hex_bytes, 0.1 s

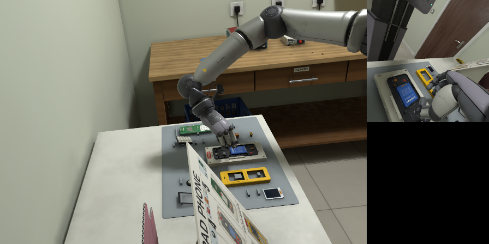R 81 546 793, 27 96 1, 42 -11 -90, 11, tips 14 22 91, 14 55 92, 5 37 62, -9 34 55. Base. Camera 1418, -5 50 87, 100 9 0

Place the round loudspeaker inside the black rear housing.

7A98067F28507B0656E35800800800800800800800800800800800800800800800
